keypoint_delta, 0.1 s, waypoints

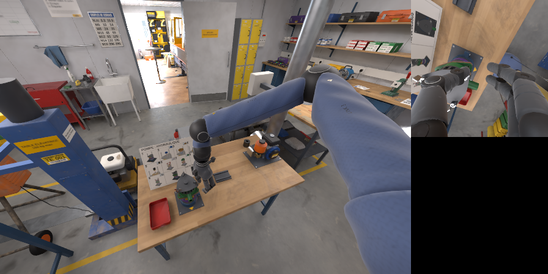R -16 668 411, 0 100 0, 66 0 -76, 35, tips 0 -32 178, 15 25 178, -15 25 178. Base. Camera 884, 0 64 77, 100 0 0

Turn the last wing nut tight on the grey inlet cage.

R502500476493497506485503515t500506498i500500500m500500500 B499500500
